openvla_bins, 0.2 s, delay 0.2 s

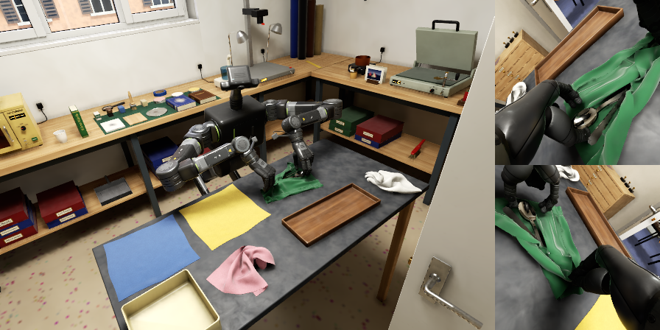R 86 89 1285, 7 84 54, 91 17 -38, 0, tips 13 46 124, 22 51 126, 4 47 125, -13 47 122, -28 49 109. L 250 26 1379, 7 84 54, -45 -45 77, 48, tips 15 -15 125, 24 -78 125, 6 -78 125, -10 -40 66, -22 -39 60. Base. Camera 823, -8 -84 -54

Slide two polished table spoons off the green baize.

128 128 128 128 128 128 0 128 128 128 128 128 128 128 128 128 128 128 128 128 128 128 128 131 130 128 128 128 126 128 128 128 128 128 128 128 128 128 128 128 128 128 128 128 128 128 128
